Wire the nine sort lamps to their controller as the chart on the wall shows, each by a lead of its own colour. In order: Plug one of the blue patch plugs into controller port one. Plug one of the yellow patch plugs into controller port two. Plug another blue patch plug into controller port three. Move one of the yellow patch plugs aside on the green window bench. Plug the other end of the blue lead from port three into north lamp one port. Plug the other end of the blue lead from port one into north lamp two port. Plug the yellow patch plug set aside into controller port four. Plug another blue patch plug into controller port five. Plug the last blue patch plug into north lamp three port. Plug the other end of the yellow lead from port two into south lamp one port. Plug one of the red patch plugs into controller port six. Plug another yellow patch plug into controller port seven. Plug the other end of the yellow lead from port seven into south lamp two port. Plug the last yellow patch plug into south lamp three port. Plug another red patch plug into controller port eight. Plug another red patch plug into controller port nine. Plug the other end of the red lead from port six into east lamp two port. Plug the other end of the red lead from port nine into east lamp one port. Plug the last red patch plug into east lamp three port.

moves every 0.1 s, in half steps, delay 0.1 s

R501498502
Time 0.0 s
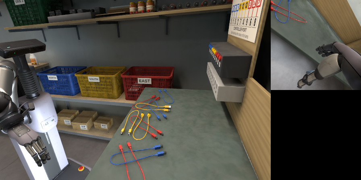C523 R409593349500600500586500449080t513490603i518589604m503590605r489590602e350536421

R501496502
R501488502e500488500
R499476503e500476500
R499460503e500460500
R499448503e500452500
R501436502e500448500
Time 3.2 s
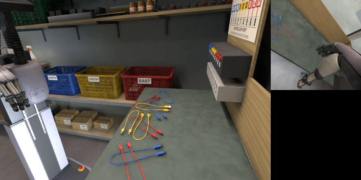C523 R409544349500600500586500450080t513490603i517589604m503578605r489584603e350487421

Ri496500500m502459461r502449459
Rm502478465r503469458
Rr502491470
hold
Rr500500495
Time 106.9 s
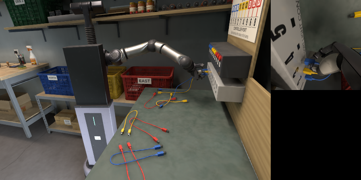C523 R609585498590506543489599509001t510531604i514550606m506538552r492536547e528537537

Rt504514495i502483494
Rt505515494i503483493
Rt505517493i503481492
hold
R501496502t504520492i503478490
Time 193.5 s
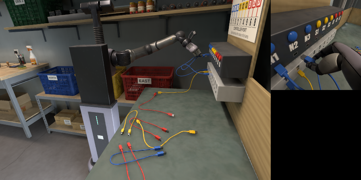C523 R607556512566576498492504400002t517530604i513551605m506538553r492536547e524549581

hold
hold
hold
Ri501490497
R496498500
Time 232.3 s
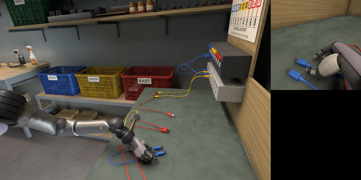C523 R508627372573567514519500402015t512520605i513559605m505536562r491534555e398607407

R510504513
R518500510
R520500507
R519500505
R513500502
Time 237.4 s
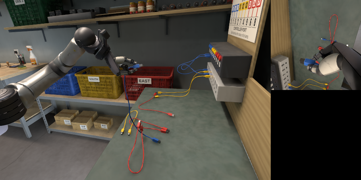C523 R493531393594514532493597477003t512527604i514548606m506538553r491536547e403535428

R459392471537510499500
R453420468534510498500
R452448466528510497500
R459478471521506499500
R470496476513504499500
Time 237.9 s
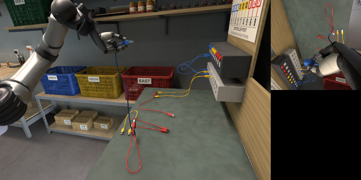C523 R485513387596506528493600502003t512528604i514548606m506538553r491536547e398520423

R482504485
hold
hold
hold
hold
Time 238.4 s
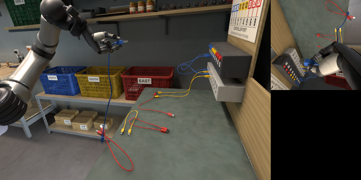C523 R482513384596504527494600507003t512528604i514548606m506538553r491536547e396519423

hold
hold
hold
hold
hold
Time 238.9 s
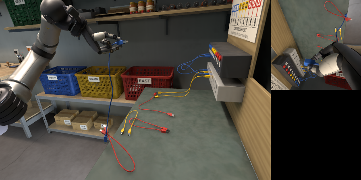C523 R483513384596504527494600507003t512528604i514548606m506538553r491536547e397519423

hold
hold
hold
hold
R496498500
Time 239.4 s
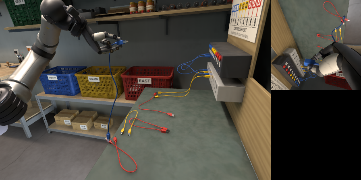C523 R483513384596504527494600507003t512528604i514548606m506538553r491536547e397519423

hold
hold
hold
hold
hold
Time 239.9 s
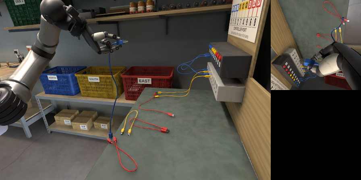C523 R482513384596504527494600507003t512528604i514548606m506538553r491536547e396519423

hold
hold
hold
hold
hold
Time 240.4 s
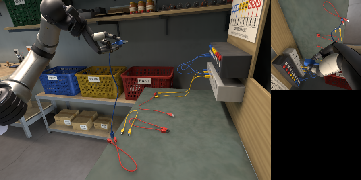C523 R482513384596504527494600507003t512528604i514548606m506538553r491536547e396519423

hold
hold
hold
hold
hold
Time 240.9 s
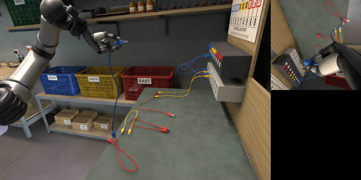C523 R482513384596504527494600507003t512528604i514548606m506538553r491536547e396519423

hold
hold
hold
hold
hold
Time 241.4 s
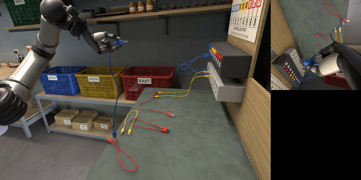C523 R482513384596504527494600507003t512528604i514548606m506538553r491536547e396519423

hold
hold
hold
hold
hold
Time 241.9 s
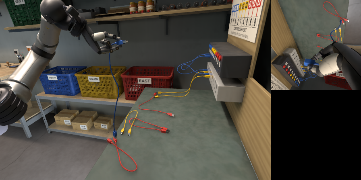C523 R482513384596504527494600507003t512528604i514548606m506538553r491536547e396519423

hold
hold
hold
hold
hold
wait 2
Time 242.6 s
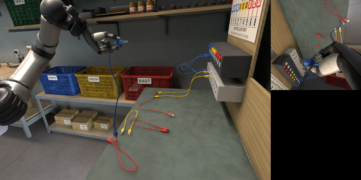C523 R482513384596504527494600507003t512528604i514548606m506538553r491536547e396519423

hold
hold
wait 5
B502499500
B509498500
B518495500
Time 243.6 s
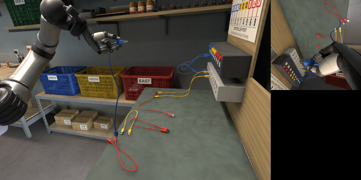C523 R483513385596504527494600507003t512528604i514548606m506538553r491536547e397519424

B528492499
B537490499
B545488499
B552486499
B558484499
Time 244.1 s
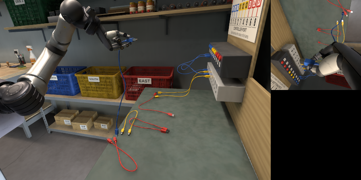C523 R493513403596504527494600507003t512528604i514548606m506538553r491536547e408519442

B563483499
B567482498
B569481498
B569481498
B568481499
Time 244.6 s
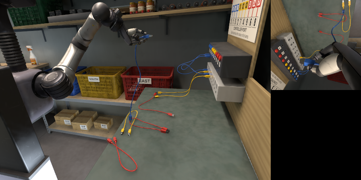C523 R512513434596504526494600507003t512528604i514548606m506538553r491536547e426519473

B567482499
B563483499
B558485499
B551486499
B544488499
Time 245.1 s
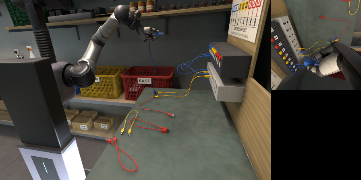C523 R528513462597505526494600507003t512528604i514548606m506538553r491536547e443519501

B536490499
B527493499
B517495499
B508498500
hold
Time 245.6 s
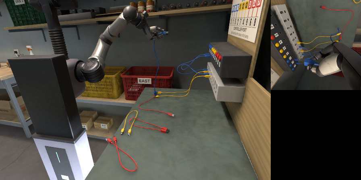C523 R535513473597505525494600507003t512528604i514548606m506538553r491536547e449519512

hold
hold
hold
hold
R500504496
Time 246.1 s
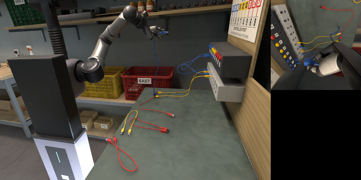C523 R535513472597504525494600507003t512528604i514548606m506538553r491536547e449519512

R498512489
R501522486500502500500
R502530485
R502532487
R500534488
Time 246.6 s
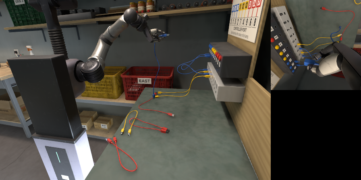C523 R536518470597504525494600507003t512528604i514548606m506538553r491536547e450519512

R499532494e504514507
R498530497500502500500e505518509
R497526499
R497526499
R496528500
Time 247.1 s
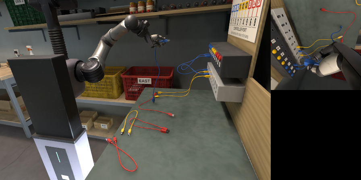C523 R536524469597504524494600507003t512528604i514548606m506538553r491536547e451522514

R497532499
R503540501e504518507
R511552503e510524508
R528560504e521530508
R546568507e531530505
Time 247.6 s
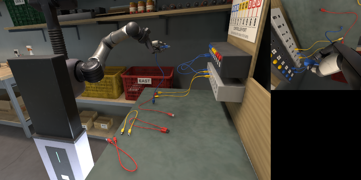C523 R538534469597504524494600507003t512528604i514548606m506538553r491536547e452527516

R567566511e544530500
R585564515e553528494
R595562516t501511497i501488496e559530490
R596564517t502514496i502486495e558532489
R589570517t502516495i502484493e556536488
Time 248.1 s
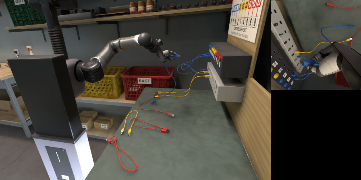C523 R554547472597505524494600507003t512528604i514548606m506538553r491536547e460531515

R583578518t502517494i502482492e549540489
R575588516e547544489
R569596518i501483493e544550488
R566600517t504515495i497485493e541552487
R563600516t506513496i495487494e540554485
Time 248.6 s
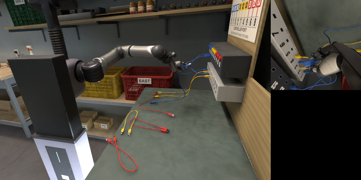C523 R572567476597505524494600507000t507531603i521546605m506538552r491536547e472542512

R565592515t507512497i496488495e542550480
R564584513t507511497i499487495e545542473
R567566511t507511497i501488495e548534467
R569546510t505509498i499489496e547530465
R565524508t505507498i500491497
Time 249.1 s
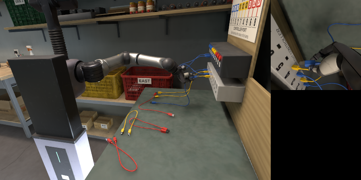C523 R587584479597505524494600507002t508529604i514548606m506538552r491536546e482551507

R556510504t505507499i500492498m500500501r500500501
R541504503t505506499i501493498m500500502r500499502
R529500502t504505499m500500503r500499503
Ri501493498m500499503r500499503
Rt503504499i501494498m500499503r500499503
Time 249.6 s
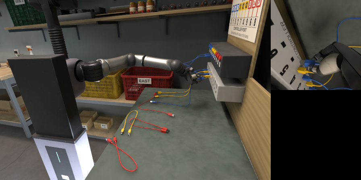C523 R596586479597505524494600507003t510528605i513549606m506537555r491535549e488552502

Rm500499503r500500503
Ri501495499m500500503r500500503
Rt502504500r500500502
Rt502506499i501494498
Rt502505499
